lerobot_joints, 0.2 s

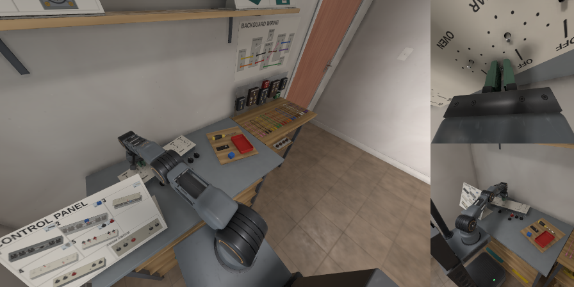R joints -18 76 32 0 73 -154, 672 202 75, 0 1 -100, 14 99 1, 9. Torso joints 580. Base. Camera 8 122 750, 59 -39 -71, -54 -84 0
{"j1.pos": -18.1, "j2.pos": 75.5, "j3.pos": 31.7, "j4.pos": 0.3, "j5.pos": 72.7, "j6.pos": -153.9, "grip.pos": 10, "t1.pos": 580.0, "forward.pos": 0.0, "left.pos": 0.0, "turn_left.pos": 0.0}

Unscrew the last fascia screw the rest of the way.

{"j1.pos": -18.2, "j2.pos": 75.4, "j3.pos": 31.9, "j4.pos": 0.0, "j5.pos": 72.3, "j6.pos": -166.6, "grip.pos": 26, "t1.pos": 579.9, "forward.pos": 0.0, "left.pos": 0.0, "turn_left.pos": 0.0}
